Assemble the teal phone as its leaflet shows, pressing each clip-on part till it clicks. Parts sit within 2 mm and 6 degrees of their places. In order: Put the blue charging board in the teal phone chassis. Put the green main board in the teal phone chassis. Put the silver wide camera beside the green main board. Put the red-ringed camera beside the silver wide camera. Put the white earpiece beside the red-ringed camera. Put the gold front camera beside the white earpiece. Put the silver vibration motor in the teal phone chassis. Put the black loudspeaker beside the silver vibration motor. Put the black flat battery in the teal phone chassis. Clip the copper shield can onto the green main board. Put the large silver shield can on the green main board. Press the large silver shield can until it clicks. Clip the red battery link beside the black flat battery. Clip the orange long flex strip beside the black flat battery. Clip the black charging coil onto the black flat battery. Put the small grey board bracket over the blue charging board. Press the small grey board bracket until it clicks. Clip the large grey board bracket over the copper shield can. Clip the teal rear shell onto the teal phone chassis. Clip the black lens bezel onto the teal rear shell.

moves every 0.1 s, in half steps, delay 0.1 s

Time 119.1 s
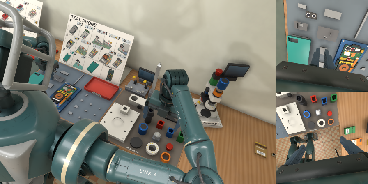C545 R544659367501600500591499459110e555620294 L408714475500600500590500457015e345640438

L451504574
L462506558
L474510540
L482512527
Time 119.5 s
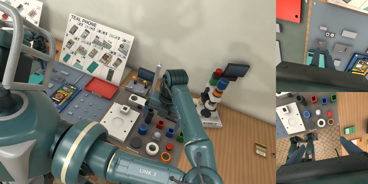C545 R544659367501600500591499459110e555620294 L398715490500600500590500457015e346642439

L492508513
hold
hold
hold
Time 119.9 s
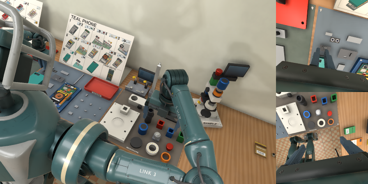C545 R544659367501600500591499459110e555620294 L396717492500600500590500457015e346643439

hold
L500510500
L500520498
L500524498
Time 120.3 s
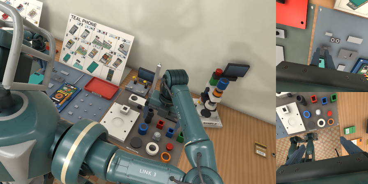C545 R544659367501600500591499459110e555620294 L396719492500600500590500457015e346643439

L500518500
L500510502
L500506500
hold
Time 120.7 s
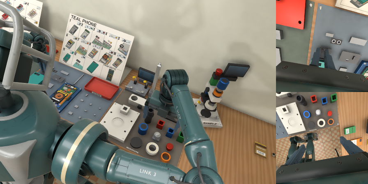C545 R544659367501600500591499459110e555620294 L396721492500600500590500457015e347645440

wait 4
L500500500500500500485
hold
hold
hold
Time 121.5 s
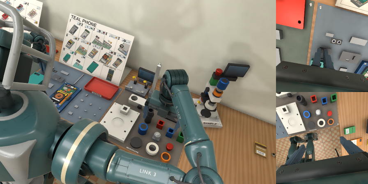C545 R544659367501600500591499459110e555620294 L396722492500600500590501457004e347645440

hold
hold
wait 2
L500490500
L502480498
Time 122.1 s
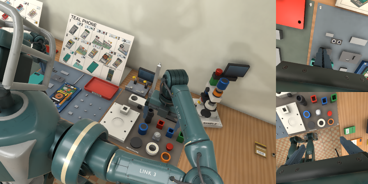C545 R544659367501600500591499459110e555620294 L396721492500600500590501457003e347644440

L506470487
L514464472
L525470452
L533482434498500500500e487486492
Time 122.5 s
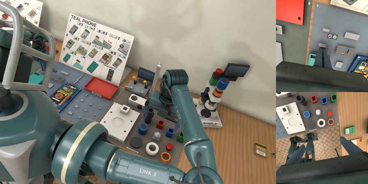C545 R544659367501600500591499459110e555620294 L400714486499600501590501457003e344642438

L539492421e489490494
L543498413e493490495
L545500408e500496500
L545500408
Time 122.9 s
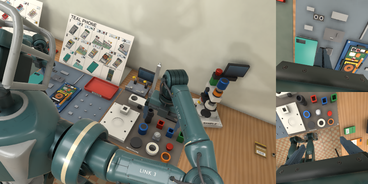C545 R544659367501600500591499459110e555620294 L409713467499600500590501457003e342640437

L545500408
L547502408
L547500408500498500500
L543500413
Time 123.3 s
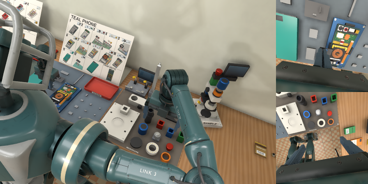C545 R544659367501600500591499459110e555620294 L419713447499600500590501457003e346640439

L537500424
L529502439e535494515
L522510456498500498500e524498511
L514516474
